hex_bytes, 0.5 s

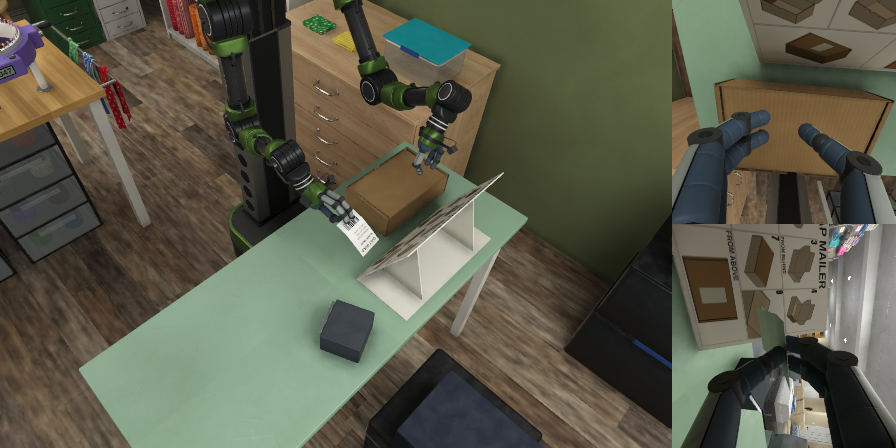R 53 1014 867, 78 17 -60, 14 -98 -11, 0, tips 0 -6 145, 12 6 146, -12 6 146. L 299 1027 1094, 2 100 1, -73 2 -68, 29, tips 0 24 145, 12 -23 147, -12 -23 146. Base. Camera 1204, 2 77 64, 100 -2 0

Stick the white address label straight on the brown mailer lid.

BEF7DA73D7FE74E821FFF800800800800800800800800800800800800800800800C3B800800800800800800800800800800800800
